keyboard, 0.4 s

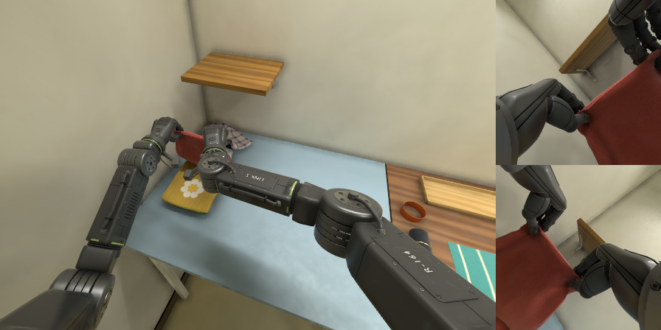R -101 439 539, 5 67 74, -20 -72 67, 1, tips 12 28 103, 18 41 105, 4 42 107, -11 39 103, -24 40 91. L -220 438 576, 15 67 73, -13 74 -66, 1, tips 14 -28 104, 18 -42 105, 3 -41 107, -10 -39 103, -23 -40 92. Base. Camera 646, 0 72 69, 100 0 0

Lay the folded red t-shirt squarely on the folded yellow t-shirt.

R> a6 f13 s19 x1 L> a7 f13 s20 k1 x1
